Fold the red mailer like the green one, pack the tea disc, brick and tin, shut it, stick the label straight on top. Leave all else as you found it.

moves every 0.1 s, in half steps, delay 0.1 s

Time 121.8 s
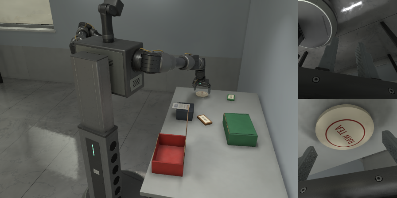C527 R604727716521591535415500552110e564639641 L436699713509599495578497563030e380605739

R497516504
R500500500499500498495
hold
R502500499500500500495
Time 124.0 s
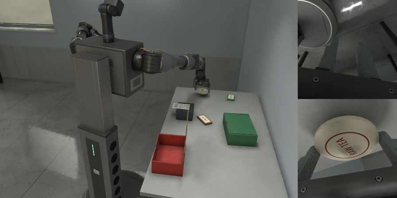C527 R604722716521592534415500552099e567635640 L437699713509599495578497563030e380605739

R445418486494478501500
R412460479491464500500
R386490473489452501500
R369508468488444502500
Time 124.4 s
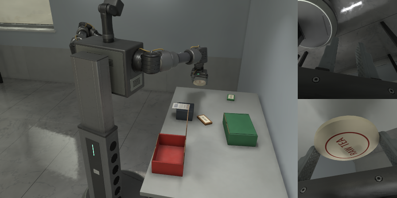C527 R595705714517592534409502541099e575623632 L436699713509599495578497563030e380605739

R364510467490442503500e509490488
R362510467491442505500e504492495
R364510467493442504500e500496500
R364512467494442506500e494502510
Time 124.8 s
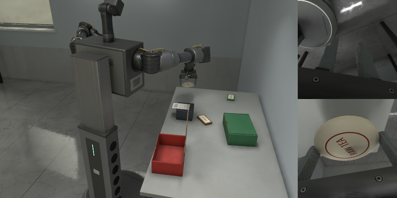C527 R570707708504595532400502504099e578621629 L437699713509599495578497563030e380605739

R362512467496442505500
R361512466498442505500
R361510466501442506500
R364508467504442507500
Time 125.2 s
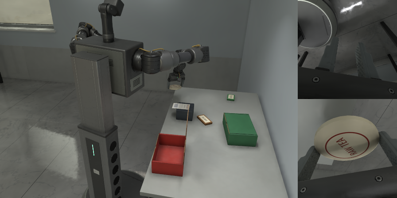C527 R544709702490596528406500467099e576622631 L436699713509599495578497563030e380605739

R367510467504442507500e479512525
R366510466506442508500e473516530
R364510467508442507500e467516536
R366508466509444509500
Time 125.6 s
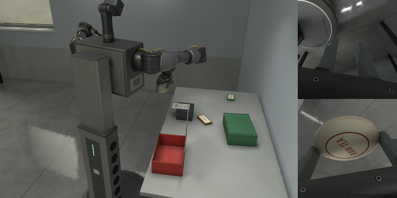C527 R518711695476594524426498433099e572625636 L436699713509599495578497563030e380605739

R374506468508448507500
R415504477507466505500
R463500490504484503500
hold
